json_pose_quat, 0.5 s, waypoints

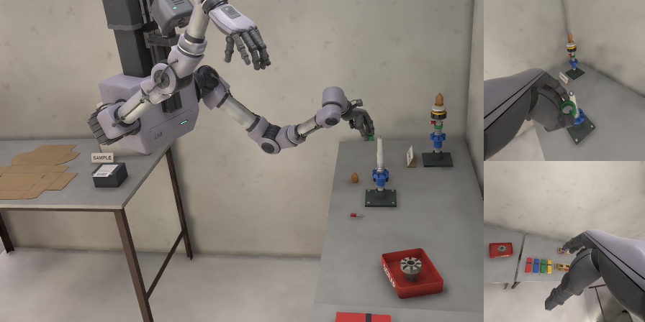R 608 -156 1542, 0 0 -100, 100 0 0, 96, tips 15 -12 123, 26 105 124, 5 106 125, -16 106 122, -40 102 103. L 552 526 1046, 39 7 -92, 20 -98 1, 30, tips 14 -24 125, 22 -68 126, 5 -68 125, -12 -41 59, -27 -39 54. Base. Camera 1480 -1123 1912, -62 65 -44, 76 64 -13
{"right": {"position": [0.608, -0.156, 1.542], "rotation": [0.000, 0.707, 0.707, 0.000], "gripper": 0.096, "thumb": [0.015, -0.012, 0.123], "index": [0.026, 0.105, 0.124], "middle": [0.005, 0.106, 0.125], "ring": [-0.016, 0.106, 0.122], "little": [-0.040, 0.102, 0.103]}, "left": {"position": [0.552, 0.526, 1.046], "rotation": [0.017, -0.975, -0.101, -0.200], "gripper": 0.030, "thumb": [0.014, -0.024, 0.125], "index": [0.022, -0.068, 0.126], "middle": [0.005, -0.068, 0.125], "ring": [-0.012, -0.041, 0.059], "little": [-0.027, -0.039, 0.054]}, "base": [0.000, 0.000, 0.000]}

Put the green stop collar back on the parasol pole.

{"right": {"position": [0.607, -0.156, 1.542]}, "left": {"position": [0.564, 0.581, 1.053], "rotation": [0.029, -0.969, -0.148, -0.195], "gripper": 0.015, "thumb": [0.016, -0.031, 0.124], "index": [0.022, -0.063, 0.125], "middle": [0.005, -0.065, 0.125], "ring": [-0.011, -0.041, 0.059]}}
